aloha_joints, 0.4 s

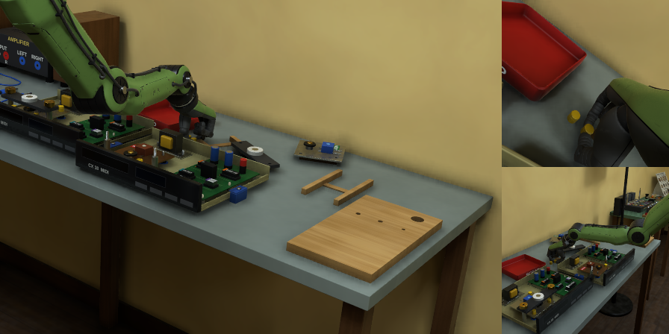R joints 32 13 55 -49 17, 661 -310 -15, 5 -2 -100, 94 -33 5, 2, tips 18 34 107, 19 56 108, 7 45 63, -10 43 56. Torso joints 750. Base. Camera -1130 -915 682, 90 23 -37, 28 -96 8
[0.556, 0.222, 0.962, -0.852, 0.288, 0.02, 0.018, 0.034, 0.107, 0.019, 0.056, 0.108, 0.007, 0.045, 0.063, -0.010, 0.043, 0.056, 0.750, 0.000, 0.000, 0.000]

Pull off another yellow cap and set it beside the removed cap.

[0.556, 0.222, 0.956, -0.848, 0.288, 0.00, 0.018, 0.036, 0.106, 0.019, 0.053, 0.107, 0.007, 0.045, 0.063, -0.010, 0.042, 0.056, 0.749, 0.000, 0.000, 0.000]
